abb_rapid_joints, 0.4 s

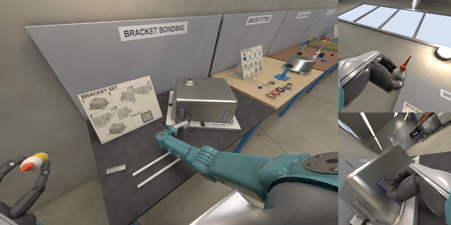R joints 37 4 -29 41 111 84 15, 590 -379 865, 85 -52 -11, -52 -85 4, 21, tips 15 28 124, 21 64 125, 4 64 125. L joints -21 9 -10 132 42 24 17, 406 194 1110, 86 -48 18, -27 -72 -64, 30, tips 16 -22 124, 21 -67 125, 4 -68 125. Torso joints 338. Base. Head -28 42. Camera 131 -39 1400, 66 -35 -67, -47 -88 0
T_ROB_R: MoveAbsJ [37.3,4.4,-29.3,41.1,111.0,83.9,15.3], vmax, fine, tool0;
T_ROB_R: g_MoveTo 21.2;
T_ROB_R: Set_thumb [15.4,27.9,124.3];
T_ROB_R: Set_index [21.3,64.0,125.0];
T_ROB_R: Set_middle [4.2,64.2,124.5];
T_ROB_L: MoveAbsJ [-20.7,9.2,-9.8,131.8,41.6,23.9,16.7], vmax, fine, tool0;
T_ROB_L: g_MoveTo 29.9;
T_ROB_L: Set_thumb [15.5,-22.4,124.5];
T_ROB_L: Set_index [21.5,-66.6,125.3];
T_ROB_L: Set_middle [4.2,-67.8,125.3];
Set_torso [337.8];
Set_base [0.0,0.0,0.0];
Set_head [-28.1,42.1];

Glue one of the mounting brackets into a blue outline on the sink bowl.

T_ROB_R: MoveAbsJ [35.9,4.9,-29.2,44.2,110.9,84.5,14.0], vmax, fine, tool0;
T_ROB_R: g_MoveTo 6.6;
T_ROB_R: Set_thumb [14.4,40.9,121.3];
T_ROB_R: Set_index [21.1,58.0,123.7];
T_ROB_R: Set_middle [4.1,60.2,123.0];
T_ROB_L: MoveAbsJ [-20.8,9.3,-9.8,131.9,41.6,24.0,16.8], vmax, fine, tool0;
T_ROB_L: g_MoveTo 15.1;
T_ROB_L: Set_thumb [15.9,-31.3,123.0];
T_ROB_L: Set_index [21.3,-61.6,124.2];
T_ROB_L: Set_middle [4.3,-65.4,124.6];
Set_head [-28.0,42.1];
